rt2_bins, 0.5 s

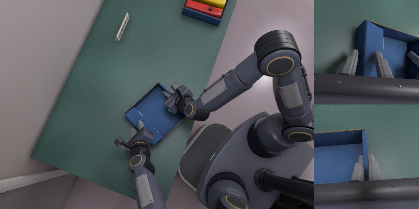R 501 -28 24, 66 -9 -75, -11 -99 2, 6. L 496 168 60, 53 -41 -75, -11 -90 41, 33. Base. Camera 375 175 972, 13 -14 -98, -77 -64 -1

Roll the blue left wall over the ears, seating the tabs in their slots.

0 128 128 128 128 128 128 242 130 125 110 198 121 127 180 128 128 128
